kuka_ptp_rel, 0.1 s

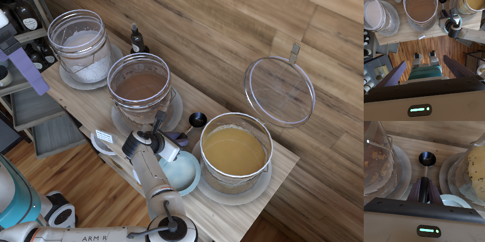R joints 82 49 -113 112 -149 57 -92, 545 -219 21, 62 0 -79, 1 -100 0, 26. L joints 139 7 -87 83 -42 103 -98, 304 -25 449, 0 0 -100, 0 -100 0, 128. Torso joints 389. Camera 241 -536 886, 36 36 -86, 66 -75 -4

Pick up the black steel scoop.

R: PTP_REL {A1 0.17, A2 -0.51, A3 0.23, A4 0.09, A5 0.35, A6 0.55, A7 0.11}
R: GRIP(0.0)
